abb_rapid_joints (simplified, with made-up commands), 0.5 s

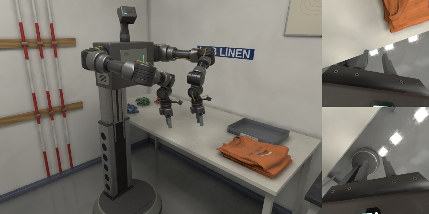R joints 85 -2 -107 107 -70 -17 -34, 398 29 202, 10 12 -99, 79 -62 0, 40. L joints 92 17 -118 99 -71 -11 45, 519 185 202, 13 16 -98, 79 -61 0, 40. Torso joints 902. Base. Camera 1183 -930 736, -63 71 -32, 75 67 1
T_ROB_R: MoveAbsJ [85.0,-1.9,-106.9,107.4,-70.4,-17.1,-34.4], v10, fine, tool0;
T_ROB_R: g_MoveTo 40.0;
T_ROB_L: MoveAbsJ [92.3,16.6,-117.5,99.5,-71.5,-10.7,44.9], v10, fine, tool0;
T_ROB_L: g_MoveTo 40.2;
Set_torso [902.5];
Set_base [0.0,0.0,0.0];

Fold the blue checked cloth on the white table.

T_ROB_R: MoveAbsJ [85.0,-1.9,-106.9,107.1,-70.3,-17.0,-34.7], v300, fine, tool0;
T_ROB_L: MoveAbsJ [92.2,16.5,-117.6,99.1,-71.4,-10.6,44.6], v300, fine, tool0;
Set_base [-134.4,-0.2,0.3];
